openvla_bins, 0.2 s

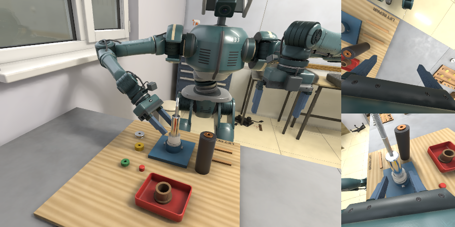R -11 47 675, 68 73 1, -41 39 -83, 56. L 309 -8 563, -7 89 45, 99 10 -5, 110. Base. Camera 456, 7 -89 -45

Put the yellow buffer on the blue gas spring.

117 116 127 132 124 140 130 128 128 128 128 128 128 255 128 128 128
